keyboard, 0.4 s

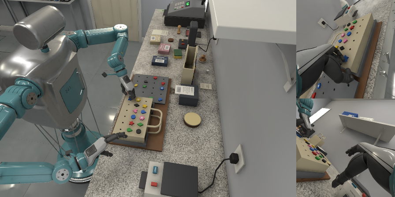R -134 705 409, 66 63 41, 52 -77 37, 96, tips 15 -12 123, 21 106 124, 4 106 125. L -114 778 766, 0 100 -1, -70 0 71, 17, tips 16 -23 107, 18 -66 102, 6 -44 74. Base. Camera 859, 0 72 70, 100 0 0

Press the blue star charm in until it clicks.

L> d2 r37 w3 z6 index -1 -6 4
